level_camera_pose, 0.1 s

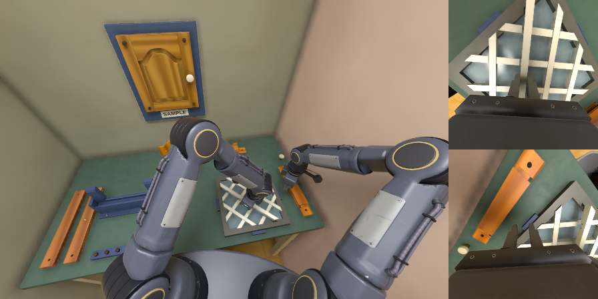R 292 688 402, 0 100 0, -57 0 -82, 23. L 103 719 342, -12 97 19, 57 -10 82, 13. Base. Camera 769, 0 74 68, 100 0 0
R573672351500600500443500418023 L526680335488597519557490582013 B500500500

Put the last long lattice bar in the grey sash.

L526681335488597520557490582000
